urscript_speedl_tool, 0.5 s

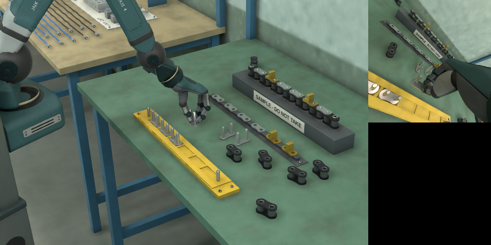R -12 845 1490, 1 99 -10, 94 2 33, 2, tips 15 37 124, 21 55 125, 4 53 125. Base. Camera 950, -2 50 87, 100 5 0

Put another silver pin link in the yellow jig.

speedl(in_tool([0.000, 0.000, 0.000, 0.00, 0.00, 0.00]), a=5)
rq_move(255)
set_thumb([0.000, 0.000, 0.000])
set_index([0.000, 0.000, 0.000])
set_middle([0.000, 0.000, 0.000])
set_base([-0.096, 0.000, -0.001])
